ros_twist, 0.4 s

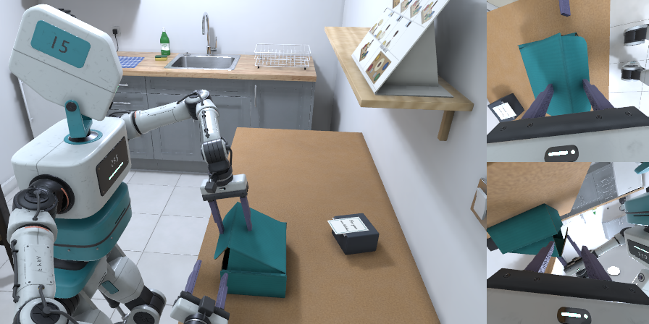R 451 -175 924, 0 100 0, -87 0 49, 70. L 495 -3 947, 21 0 -98, -98 -1 -21, 75. Base. Camera 619 -949 1673, -9 88 -47, 99 11 0

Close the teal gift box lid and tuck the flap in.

right_twist: {linear: {x: 0.000, y: 0.000, z: 0.000}, angular: {x: 0.00, y: 0.00, z: 0.00}}
right_gripper: {position: 0.070}
left_twist: {linear: {x: 0.008, y: 0.001, z: -0.004}, angular: {x: 0.00, y: -0.20, z: 0.00}}
left_gripper: {position: 0.064}
cmd_vel: {linear: {x: 0.000, y: 0.000}, angular: {z: 0.000}}
